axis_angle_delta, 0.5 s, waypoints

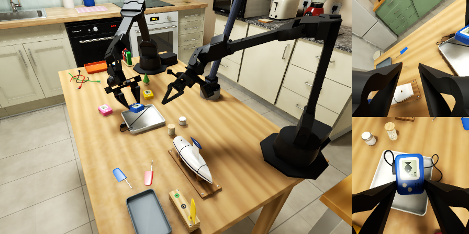R 400 -51 75, -6 52 -85, 100 10 -1, 44. L 362 133 168, 78 1 -62, -42 -74 -53, 28. Camera 700 632 553, -49 -64 -60, -79 61 0

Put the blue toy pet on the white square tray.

right position: 0.0 1.1 -1.4; rotation: -0.49 -0.19 0.85 22.0; gripper: 3.4
left position: 0.0 0.1 0.0
